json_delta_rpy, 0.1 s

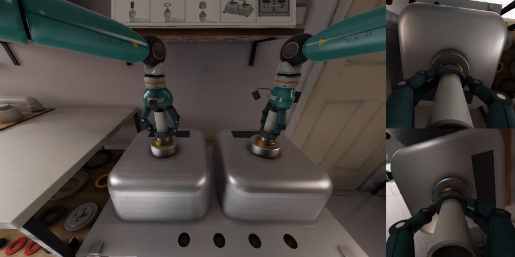R 578 -264 43, -1 -1 -100, 98 -20 -1, 49, tips 0 -33 145, 12 33 146, -12 33 146. L 581 107 41, 0 1 -100, -4 100 1, 49, tips 0 34 145, 12 -32 147, -12 -33 147. Base. Head 0 30. Camera 198 0 269, 87 0 -50, 0 -100 0

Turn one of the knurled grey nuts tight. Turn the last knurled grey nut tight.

{"right": {"position": {"x": 0.4, "y": 0.2, "z": -0.1}, "rotation": {"roll": -0.3, "pitch": -0.2, "yaw": -12.1}, "grip": 0.27}, "left": {"position": {"x": 0.1, "y": -0.2, "z": -0.5}, "rotation": {"roll": 0.0, "pitch": 0.3, "yaw": -12.0}, "grip": 0.27}}
